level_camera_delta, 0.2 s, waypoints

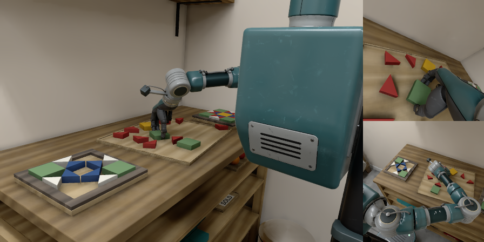R -66 299 959, -1 100 2, -42 -2 91, 57, tips 15 11 124, 24 83 125, 7 83 125, -9 40 64, -21 39 58. Base. Camera 330, 1 26 97, 100 -5 0

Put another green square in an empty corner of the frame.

R500490500500500500484t501505500i500497500m500497500r500500497l500500498 B500500500
